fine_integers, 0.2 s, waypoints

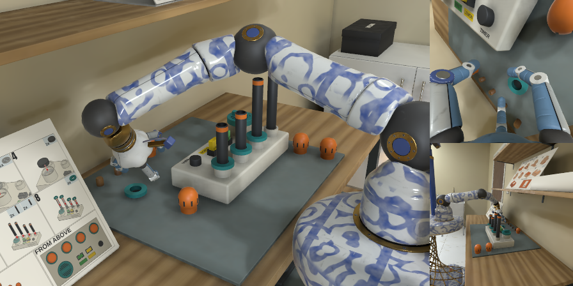R 627 16 907, 14 -63 -76, 8 78 -62, 75, tips 0 -51 147, 18 10 146, -56 33 146. Base. Camera -24 709 1433, 50 -74 -45, -84 -55 -2
62744,1561,90650,382,28061,-9973,7486,0,-5057,14650,1780,1000,14645,-5643,3286,14624,0,0,0

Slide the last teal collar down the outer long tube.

63458,2575,88160,1410,27972,-10066,7526,0,-5073,14651,1784,1010,14641,-5639,3277,14610,1,-7,-1
